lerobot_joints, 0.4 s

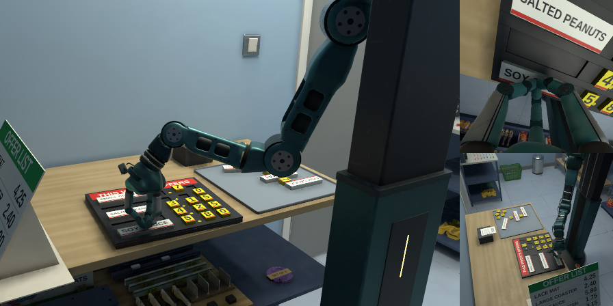R joints -54 13 92 17 -67 154, 316 371 824, 1 2 -100, -21 -98 -2, 0, tips 0 -7 152, 6 3 152, -6 3 152. Torso joints 708. Base. Camera -674 780 1377, 79 -52 -32, -54 -84 5
{"j1.pos": -53.7, "j2.pos": 13.3, "j3.pos": 91.5, "j4.pos": 16.8, "j5.pos": -67.5, "j6.pos": 154.4, "grip.pos": 0, "thumb_x.pos": 0.0, "thumb_y.pos": -7.1, "thumb_z.pos": 151.7, "index_x.pos": 6.0, "index_y.pos": 3.5, "index_z.pos": 151.6, "middle_x.pos": -5.8, "middle_y.pos": 3.3, "middle_z.pos": 151.6, "t1.pos": 707.7, "forward.pos": 0.0, "left.pos": 0.0, "turn_left.pos": 0.0}

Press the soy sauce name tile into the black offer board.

{"j1.pos": -53.5, "j2.pos": 13.4, "j3.pos": 91.5, "j4.pos": 16.7, "j5.pos": -68.5, "j6.pos": 154.5, "grip.pos": 0, "thumb_x.pos": 0.0, "thumb_y.pos": -10.3, "thumb_z.pos": 149.0, "index_x.pos": 5.3, "index_y.pos": 2.9, "index_z.pos": 146.9, "middle_x.pos": -4.6, "middle_y.pos": 2.7, "middle_z.pos": 146.9, "t1.pos": 706.0, "forward.pos": 0.0, "left.pos": 0.0, "turn_left.pos": 0.0}
